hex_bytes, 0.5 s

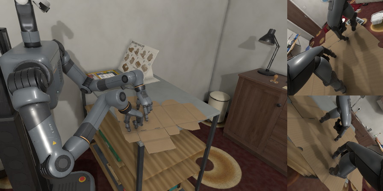R -25 605 799, 0 99 -12, 83 7 56, 17, tips 17 23 123, 26 70 125, 6 44 75, -13 40 67. L 27 604 940, 4 99 12, -56 -7 82, 67, tips 17 12 122, 28 -98 125, 6 -44 75, -13 -40 67. Base. Camera 1447, 2 46 89, 100 -5 0

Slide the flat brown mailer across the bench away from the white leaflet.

7ED7EE75E800800800E308008008008008008008008008008008008008007F2818800800800579800800800800800800800800800800800800800800800
